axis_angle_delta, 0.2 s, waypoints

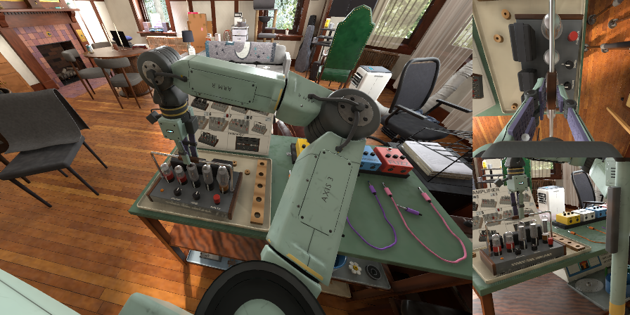R 526 282 201, 1 0 -100, -100 -10 -1, 19. Base. Camera 234 26 536, 69 23 -69, 32 -95 0

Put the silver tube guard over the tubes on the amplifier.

position: -0.2 -0.1 4.3; rotation: -0.74 0.65 0.20 0.7
base: 0.0 0.0 0.0
